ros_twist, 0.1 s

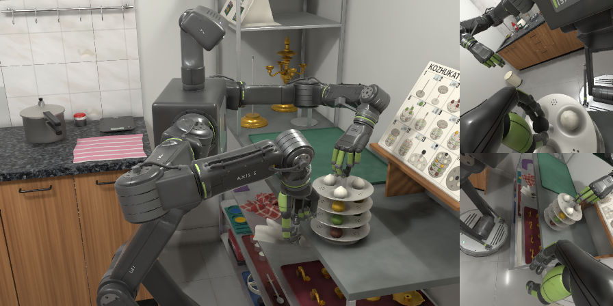R 279 -379 223, -7 -22 -97, 26 94 -23, 18, tips 15 31 124, 23 63 126, 6 63 125, -10 40 66, -21 39 60. L 444 -12 208, -2 -3 -100, 63 77 -4, 25, tips 16 -24 124, 24 -64 126, 6 -64 125, -10 -43 56, -22 -42 51. Base. Camera 238 -1361 800, -8 92 -37, 100 8 -1

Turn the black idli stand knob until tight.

right_twist: {linear: {x: 0.000, y: 0.000, z: 0.000}, angular: {x: 0.00, y: 0.00, z: 0.00}}
right_gripper: {position: 0.017}
right_thumb: {thumb_x: 0.000, thumb_y: 0.000, thumb_z: 0.000}
right_index: {index_x: 0.000, index_y: 0.000, index_z: 0.000}
right_middle: {middle_x: 0.000, middle_y: 0.000, middle_z: 0.000}
right_ring: {ring_x: 0.000, ring_y: 0.000, ring_z: 0.000}
right_little: {little_x: 0.000, little_y: 0.000, little_z: 0.000}
left_twist: {linear: {x: -0.005, y: -0.003, z: 0.001}, angular: {x: 0.00, y: -0.02, z: 0.90}}
left_gripper: {position: 0.030}
left_thumb: {thumb_x: -0.002, thumb_y: 0.019, thumb_z: 0.000}
left_index: {index_x: 0.000, index_y: -0.021, index_z: 0.001}
left_middle: {middle_x: 0.000, middle_y: -0.020, middle_z: 0.000}
left_ring: {ring_x: 0.000, ring_y: 0.000, ring_z: 0.000}
left_little: {little_x: 0.000, little_y: 0.000, little_z: 0.000}
cmd_vel: {linear: {x: 0.000, y: 0.000}, angular: {z: 0.00}}
